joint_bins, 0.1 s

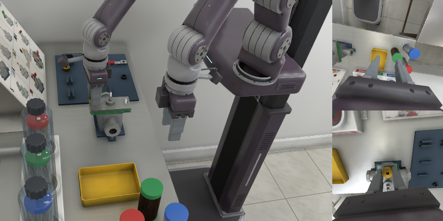R joints -30 54 16 64 0 45 -157, 501 69 967, 1 0 -100, 13 -99 0, 28. L joints 31 19 5 117 0 39 -29, 357 367 1112, -1 0 -100, -2 100 0, 43. Torso joints 822. Base. Camera 607 945 1698, -28 -71 -65, -96 25 14

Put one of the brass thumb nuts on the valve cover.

128 129 128 128 128 127 128 1 128 128 128 128 128 128 128 117 128 128 128 128
